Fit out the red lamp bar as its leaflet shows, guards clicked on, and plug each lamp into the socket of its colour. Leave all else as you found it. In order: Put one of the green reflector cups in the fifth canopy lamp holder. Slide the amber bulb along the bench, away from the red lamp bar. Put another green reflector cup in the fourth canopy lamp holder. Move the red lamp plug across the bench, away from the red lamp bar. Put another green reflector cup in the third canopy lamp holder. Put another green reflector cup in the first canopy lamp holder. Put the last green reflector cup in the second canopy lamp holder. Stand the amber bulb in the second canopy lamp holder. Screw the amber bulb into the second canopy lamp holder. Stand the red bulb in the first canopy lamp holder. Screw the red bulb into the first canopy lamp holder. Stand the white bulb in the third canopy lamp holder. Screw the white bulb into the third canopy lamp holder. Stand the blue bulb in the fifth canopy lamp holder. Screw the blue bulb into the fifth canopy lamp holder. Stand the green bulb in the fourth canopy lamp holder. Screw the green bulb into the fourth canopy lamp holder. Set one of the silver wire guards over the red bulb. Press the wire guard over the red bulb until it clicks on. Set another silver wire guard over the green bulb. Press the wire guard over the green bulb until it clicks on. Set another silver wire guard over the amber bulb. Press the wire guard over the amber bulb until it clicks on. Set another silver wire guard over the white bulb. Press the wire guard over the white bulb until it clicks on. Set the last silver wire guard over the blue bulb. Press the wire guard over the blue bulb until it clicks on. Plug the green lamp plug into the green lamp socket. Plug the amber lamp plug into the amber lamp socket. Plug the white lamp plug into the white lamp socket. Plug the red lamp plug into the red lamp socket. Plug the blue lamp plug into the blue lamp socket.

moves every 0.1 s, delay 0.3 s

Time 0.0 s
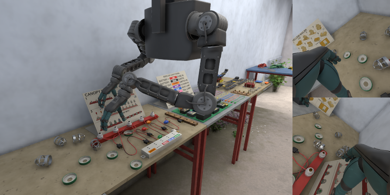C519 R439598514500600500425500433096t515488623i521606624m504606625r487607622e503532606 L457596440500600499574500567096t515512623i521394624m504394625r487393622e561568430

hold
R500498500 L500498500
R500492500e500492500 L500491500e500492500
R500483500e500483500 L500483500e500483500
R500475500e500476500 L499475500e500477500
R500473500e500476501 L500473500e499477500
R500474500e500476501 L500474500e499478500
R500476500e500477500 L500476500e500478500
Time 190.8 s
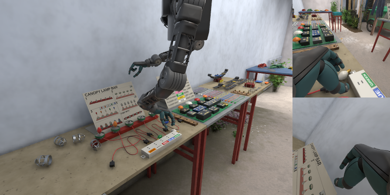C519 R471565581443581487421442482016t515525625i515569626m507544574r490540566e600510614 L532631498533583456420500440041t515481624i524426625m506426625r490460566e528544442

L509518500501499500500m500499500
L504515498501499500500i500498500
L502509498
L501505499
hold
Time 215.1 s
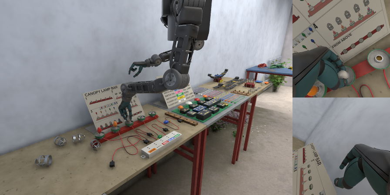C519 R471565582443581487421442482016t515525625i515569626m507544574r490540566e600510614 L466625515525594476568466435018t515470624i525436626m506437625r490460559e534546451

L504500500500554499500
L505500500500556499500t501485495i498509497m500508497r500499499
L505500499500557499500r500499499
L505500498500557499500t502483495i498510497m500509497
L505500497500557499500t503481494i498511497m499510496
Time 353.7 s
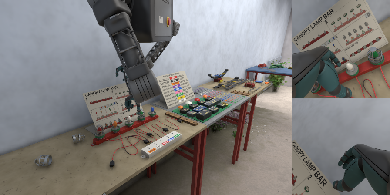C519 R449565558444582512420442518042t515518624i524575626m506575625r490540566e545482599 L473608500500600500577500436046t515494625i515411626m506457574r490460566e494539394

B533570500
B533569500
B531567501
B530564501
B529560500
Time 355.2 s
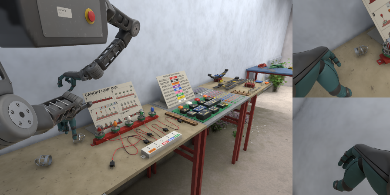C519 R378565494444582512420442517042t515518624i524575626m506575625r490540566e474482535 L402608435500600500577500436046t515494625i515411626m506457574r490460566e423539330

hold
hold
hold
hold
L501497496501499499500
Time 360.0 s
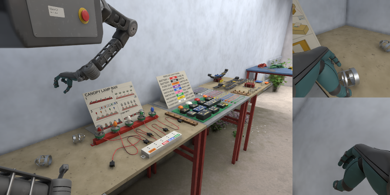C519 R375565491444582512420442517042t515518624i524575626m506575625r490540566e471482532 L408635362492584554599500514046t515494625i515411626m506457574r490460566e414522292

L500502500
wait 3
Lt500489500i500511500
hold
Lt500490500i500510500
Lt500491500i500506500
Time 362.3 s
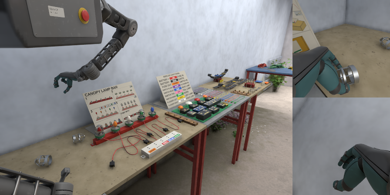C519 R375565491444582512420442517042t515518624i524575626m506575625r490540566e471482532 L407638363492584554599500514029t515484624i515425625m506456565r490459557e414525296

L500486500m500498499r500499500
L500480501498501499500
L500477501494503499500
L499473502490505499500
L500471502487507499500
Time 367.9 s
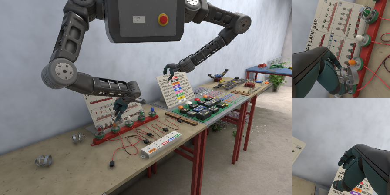C519 R536565561473582551462442572042t515518624i524575626m506575625r490540566e629482514 L453606483447584486524500403030t514484624i515425625m506455563r490457556e420528406

L495506517499508515500
L497504512500505510500
L499502505500503505500
hold
hold
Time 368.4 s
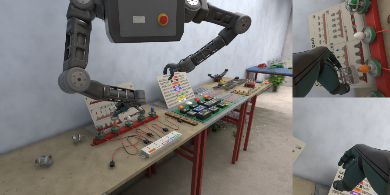C519 R536565561473582551462442572042t515518624i524575626m506575625r490540566e629482514 L449607496418557495505499400030t515484624i515425625m506455563r490457556e426538420

L500500500
hold
L500505501
L499514501
L499523502
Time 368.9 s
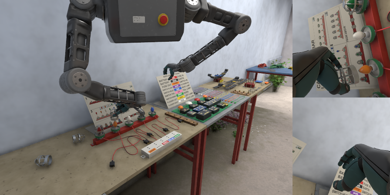C519 R536565561473582551462442572042t515518624i524575626m506575625r490540566e629482514 L448607497416555497503499400030t515484624i515425625m506455563r490457556e427539421

L499528502
L499524502499501496500t500478496
L498513501499501490500
L496505500500500487500
L496507499500500487500
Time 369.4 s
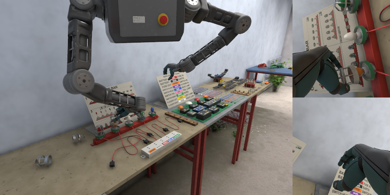C519 R536565561473582551462442572042t515518624i524575626m506575625r490540566e629482514 L448617498416555497503499400030t515484624i515425625m506455563r490457556e429540424

L497511499500500491500
L497512500
L499510500500500502500
L501508501500500508500
L504506500500500512500e516508515
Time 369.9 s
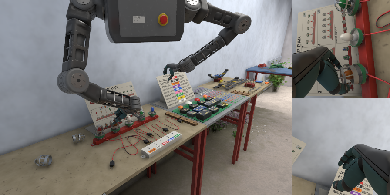C519 R536565561473582551462442572042t515518624i524575626m506575625r490540566e629482514 L447622498427569497502499400030t514484624i515425625m506454563r490457556e424539422

L505506500500500513500
L504504500500500510500
L503502500500500505500t502479496
L500501500500500502500
hold
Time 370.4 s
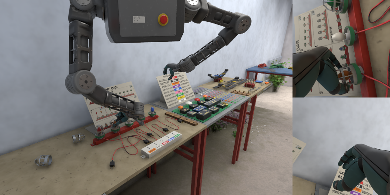C519 R536565561473582551462442572042t515518624i524575626m506575625r490540566e629482514 L448625498418557497502499400030t514484624i515425625m506454563r490457556e430542427

hold
hold
hold
L499500500
L498500499
hold
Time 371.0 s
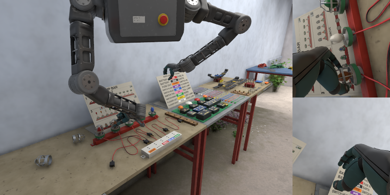C519 R536565561473582551462442572042t515518624i524575626m506575625r490540566e629482514 L448625498416554497503499400030t514484624i515425625m506455563r490457556e432542429

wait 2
Lt501489499i501511499
Lt501500500i500501500
Lt500502500i500498500
Lt500504500i500496500
Lt500510500i501490500m500501503r500501502
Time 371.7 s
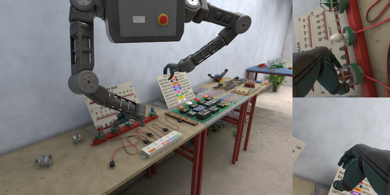C519 R536565561473582551462442572042t515518624i524575626m506575625r490540566e629482514 L448625498416554497503499400030t514484624i515424625m506454563r490457556e432542429

Lt500511500i501487500m500501506r500501505
L500500501t500507500i500492500r500501505
Lt500502500m500500506r500501505
Lm500500505r500501505
Lt500499500m500501505r500501504
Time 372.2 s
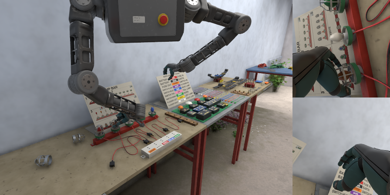C519 R536565561473582551462442572042t515518624i524575626m506575625r490540566e629482514 L448625498416554497503499400044t515494625i515414626m506455565r490458558e432542429

L500498500500500497500r500501503
L500494500500499493500
L498488499500498486500m500500501
L498482500500497478500
L496478501501497472500
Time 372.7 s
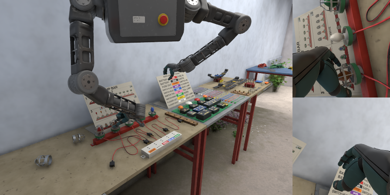C519 R536565561473582551462442572042t515518624i524575626m506575625r490540566e629482514 L448625498417555497503499400047t515495624i515411626m506456573r490459565e431542429

L495477502502496468500
L493479505503494467500
L491483510504491467500
L490488516504490469500
L489493519505489472500
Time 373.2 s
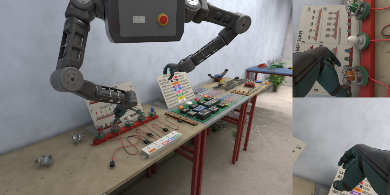C519 R536565561473582551462442572042t515518624i524575626m506575625r490540566e629482514 L447618498444583495507498400047t515495624i515411626m506456574r490460566e418536418

L490496518505490477500
L493498513504492484500
L496499507502496491500
hold
hold
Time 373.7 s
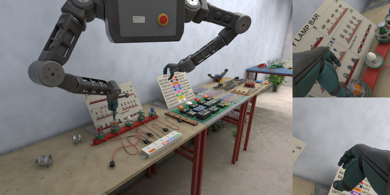C519 R536565561473582551462442572042t515518624i524575626m506575625r490540566e629482514 L444613506492600498523500403047t515495624i515411626m506456574r490460566e403528414

hold
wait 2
L500503501
L501505503
L501508504
L501509504
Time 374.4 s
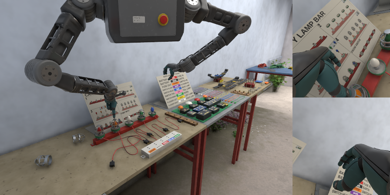C519 R536565561473582551462442572042t515518624i524575626m506575625r490540566e629482514 L443613507500600500526500403047t515495624i515411626m506456574r490460566e401527415

L500510504
L500510503
L500514501t501496501
L500516500t502493501
L499517499t503490501
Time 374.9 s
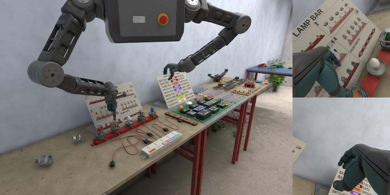C519 R536565561473582551462442572042t515518624i524575626m506575625r490540566e629482514 L444616509500600499526499403050t514498624i515411626m506456574r490460566e402529417

L499517497t504486501
Lt505484501
L499516496t506482501
Lt507481501
Lt507479500
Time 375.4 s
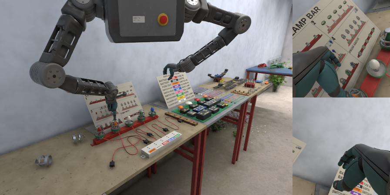C519 R536565561473582551462442572042t515518624i524575626m506575625r490540566e629482514 L444617511502600496526495403056t512504623i515411626m506456574r490460566e402531419

Lt508478500
Lt508477500
L498516499507498502500t509477499
Lt509476499
Lt510475499
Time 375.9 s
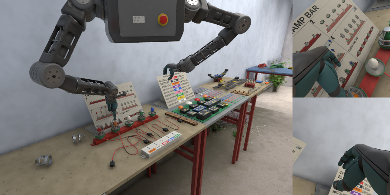C519 R536565561473582551462442572042t515518624i524575626m506575625r490540566e629482514 L444617510502600494525493403053t512501624i515411626m506456574r490460566e402531420

L498515500t510475499
L499512500t511474498
L499508500t511474498
L499502501t511475498
L500496498t511476498
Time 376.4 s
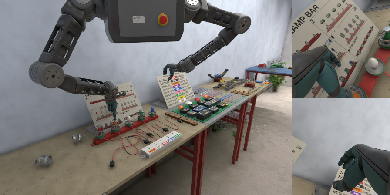C519 R536565561473582551462442572042t515518624i524575626m506575625r490540566e629482514 L444617510503600493525493403050t512499624i515411626m506456574r490460566e401531420

L501489491
L502485476t499503501
L502485464t493517503
L503489455501501501500t492520502
L503492448500502501500
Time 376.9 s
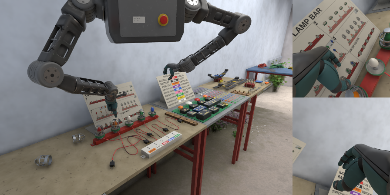C519 R536565561473582551462442572042t515518624i524575626m506575625r490540566e629482514 L444615508501600498526498404025t523474622i515411626m506456574r490460566e401529416

L500494447500506501500e486467476
L495496450500511501500t499503500
L488498457500517503500
L482499464500524504500
L478499469500529505500
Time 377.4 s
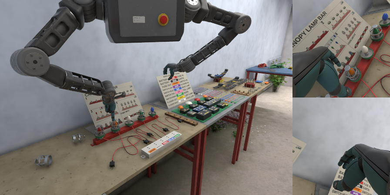C519 R536565561473582551462442572042t515518624i524575626m506575625r490540566e629482514 L445609486499600499523500403045t516493624i515411626m506456574r490460566e396515404

L475500472500533505500
L473501473501534505500
L472501474502535505500e464469529
L472501473503535505500e469471529
L471501474504535505500
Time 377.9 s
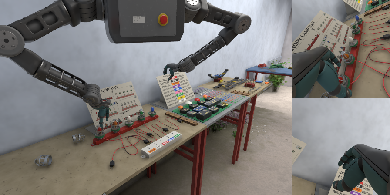C519 R536565561473582551462442572042t515518624i524575626m506575625r490540566e629482514 L437608468492600501481500402046t515495625i515411626m506456574r490460566e378498407

L472501474504535504500
L472500473505535504500
L471500474505535503500
L472500475505535502500
L472501476506534502500
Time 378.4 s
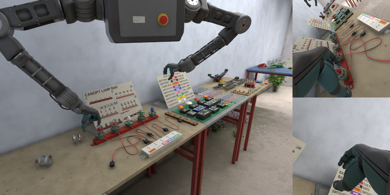C519 R536565561473582551462442572042t515518624i524575626m506575625r490540566e629482514 L423608455488598513428500431046t515495625i515411626m506456574r490460566e363484420

L473501476506533501500
L473500476506533500500
L472500476506534500500
L471500475506535499500
L471501474505535498500
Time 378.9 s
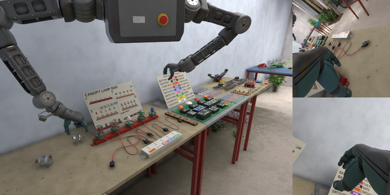C519 R536565561473582551462442572042t515518624i524575626m506575625r490540566e629482514 L409608442495596528401500483046t515495625i515411626m506456574r490460566e358476428

L470500475505535498500
L470500475505536497500
L470501476505536496500
L470502477505536496500
L470503480504535495500
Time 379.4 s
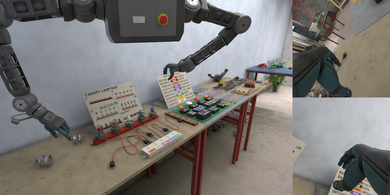C519 R536565561473582551462442572042t515518624i524575626m506575625r490540566e629482514 L395608430516593534409500541046t515495625i515411626m506456574r490460566e357474431

L469507488503533495500
L469513498503531495500
L469520509502528496500
L470523517501525496500
L474524522501520497500
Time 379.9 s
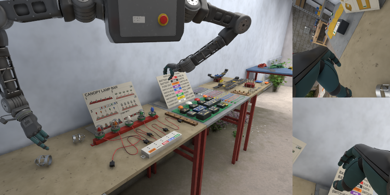C519 R536565561473582551462442572042t515518624i524575626m506575625r490540566e629482514 L381609419541588524449501586046t515495625i515411626m506456574r490460566e357477430

L480522522501515498500
L486517518501510499500
L492511512500506500500
L496505505500503500500
hold
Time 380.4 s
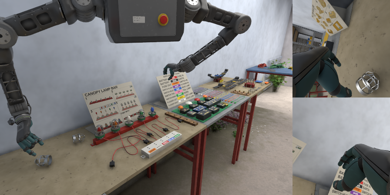C519 R536565561473582551462442572042t515518624i524575626m506575625r490540566e629482514 L367619426553585507486500599046t515495625i515411626m506456574r490460566e362492429

hold
hold
hold
hold
hold
L501500500
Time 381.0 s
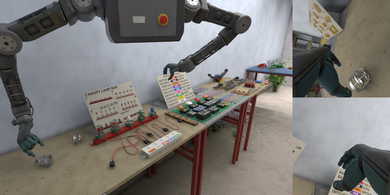C519 R536565561473582551462442572042t515518624i524575626m506575625r490540566e629482514 L365622428554584504492500600046t515495625i515411626m506456574r490460566e363497430

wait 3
L498505501
L495510502
L494518504
L494522505500501500500
L498524504
L501522502
L504520500500500500500
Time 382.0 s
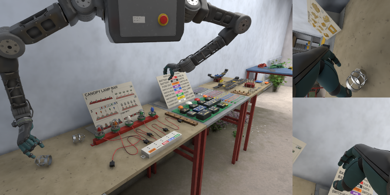C519 R536565561473582551462442572042t515518624i524575626m506575625r490540566e629482514 L364626429554584504492500600046t515495625i515411626m506456574r490460566e365501431

L504518500
L504514501
L502509501
L500505500
hold
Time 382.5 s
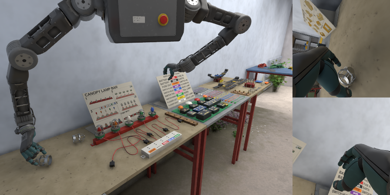C519 R536565561473582551462442572042t515518624i524575626m506575625r490540566e629482514 L365636430555584504492500600046t515495625i515411626m506456574r490460566e372514435

L500500500
hold
hold
L501500500t500489500i501510500
L501500499
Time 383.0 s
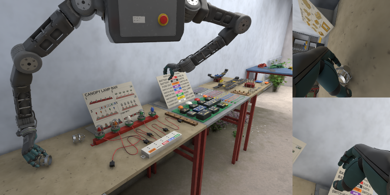C519 R536565561473582551462442572042t515518624i524575626m506575625r490540566e629482514 L365639430554584504492500600046t515495625i515411626m506456574r490460566e373516436

L501500499t500490500i500510500
Lt500491500i500510500
Lt500497500i500505500
Lt500496499i501506499m500500499
Lt501488498i501513498m500500497r500500497
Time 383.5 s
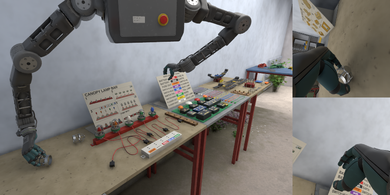C519 R536565561473582551462442572042t515518624i524575626m506575625r490540566e629482514 L365639430554584504492500600031t515485625i515421626m506456574r490460566e373516436

Lt501481496i502519496
Lm500500497r500500497
L500498500t501478496i502522495m500500497r500500497
L500496500m500500497r500500497
L500492500m500500497
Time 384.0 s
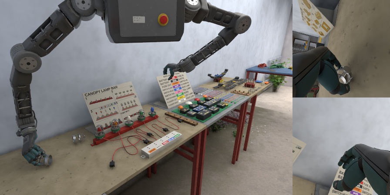C519 R536565561473582551462442572042t515518624i524575626m506575625r490540566e629482514 L365639430554584504492500600029t515484624i515424626m506456572r490460563e373516436

L500488500m500500497r500500497
L501483500500498501500
L502478501500494502500m500500497r500499497
L505473502500488503500
L508471504499483505500
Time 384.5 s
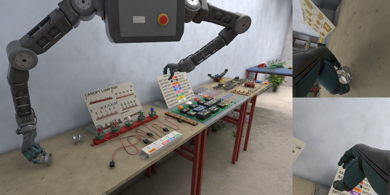C519 R536565561473582551462442572042t515518624i524575626m506575625r490540566e629482514 L366635430554584504492500600029t515484624i514424625m506456567r490460559e371513434

L512471506498477507500m500499498r500499499
L514471508497471508500
L515470509496468509500
L516469510494466509500r499499499
L517470511493466508500
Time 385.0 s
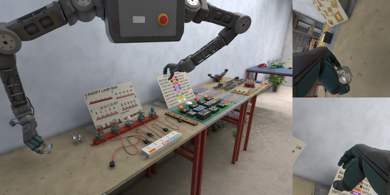C519 R536565561473582551462442572042t515518624i524575626m506575625r490540566e629482514 L369622433543589516465500594029t515484624i514424625m506456564r490458557e364496429

L516470511492465507500
L516471511492466507500
L516472512491466506500
L517476514490466505500
L518480516490466503500
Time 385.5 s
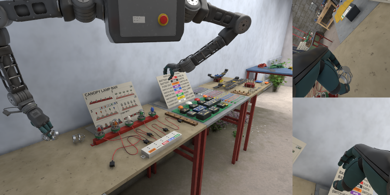C519 R536565561473582551462442572042t515518624i524575626m506575625r490540566e629482514 L376607438517596523419500559029t515484624i514424625m506455563r489457555e356474432

L521485518490466502500
L523490520489466501500
L525495521489466499500t500478496
L526498523490466498500
L526500523490466497500
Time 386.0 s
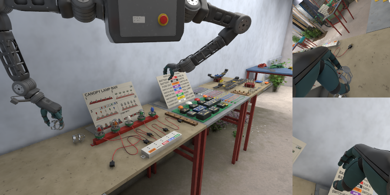C519 R536565561473582551462442572042t515518624i524575626m506575625r490540566e629482514 L385597446500599510400499504029t515484624i514424625m506455563r489457555e354461439

L526500523490466496500
L525501523491466495500
L524501523491466494500
L524501523492466492500
L524500522493466492500
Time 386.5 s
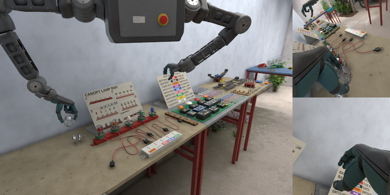C519 R536565561473582551462442572042t515518624i524575626m506575625r490540566e629482514 L397596456504600492415500447029t514484624i514424625m506455563r489457555e354461438

L524500521495467491500
L523500520496468491500
L522501520497468491500
L523501519497467490500
L524501519498466489500
